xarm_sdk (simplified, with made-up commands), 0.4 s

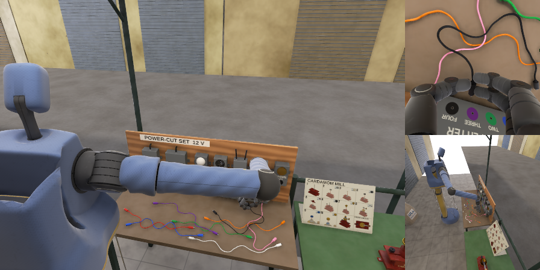R 614 -793 74, 13 4 -99, -21 98 1, 4, tips 0 -14 158, 15 10 159, -15 14 160. Base. Camera -593 -644 1197, 88 11 -46, 11 -99 -1
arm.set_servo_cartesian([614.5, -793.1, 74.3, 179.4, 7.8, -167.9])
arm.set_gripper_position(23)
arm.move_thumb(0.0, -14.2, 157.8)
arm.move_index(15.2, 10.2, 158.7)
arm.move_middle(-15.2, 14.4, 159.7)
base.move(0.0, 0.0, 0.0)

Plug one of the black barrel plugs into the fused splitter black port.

arm.set_servo_cartesian([641.5, -809.7, 65.4, 179.8, 8.0, -186.7])
arm.set_gripper_position(0)
arm.move_thumb(0.0, -7.5, 154.1)
arm.move_index(15.2, 5.9, 156.5)
arm.move_middle(-15.2, 7.5, 156.7)
